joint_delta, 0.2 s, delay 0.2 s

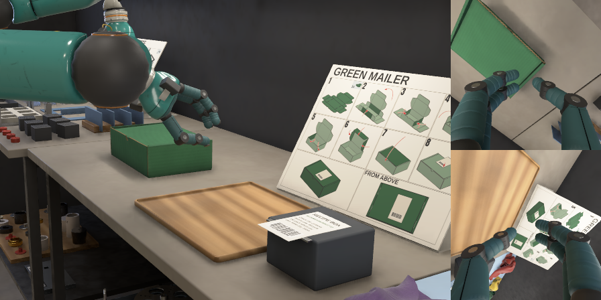R joints 77 72 -60 132 38 -85 53, 531 -224 164, 78 -9 -62, 58 48 66, 28, tips 0 -23 146, 12 22 147, -12 22 146. L joints 96 65 -64 71 103 -96 -24, 571 286 199, 2 -17 -98, -60 79 -15, 19, tips 0 19 145, 12 -18 146, -12 -18 146. Torso joints 466. Base. Camera -11 -1194 385, 50 83 -23, 86 -51 1

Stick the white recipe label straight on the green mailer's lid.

R376688556566480665568501t500500499i500500500m500500500 L500500500500500500499501t500499500i500500500m500500500 B500500500
